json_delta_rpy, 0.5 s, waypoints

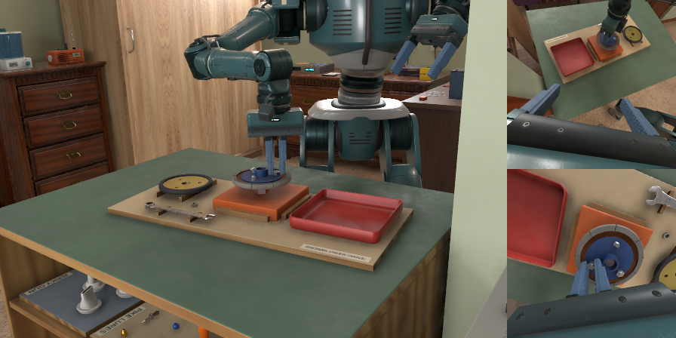R 525 -221 89, 0 0 -100, 11 -99 0, 12. L 422 66 270, 28 -53 -80, -89 -45 -1, 110. Base. Camera 1516 -156 396, -95 -11 -30, -10 99 -4

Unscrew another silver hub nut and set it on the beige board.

{"right": {"position": {"x": 0.0, "y": 0.0, "z": 1.0}, "rotation": {"roll": 0.0, "pitch": -0.3, "yaw": 64.1}, "grip": 0.07}, "left": {"position": {"x": -0.1, "y": 0.0, "z": 0.1}}}
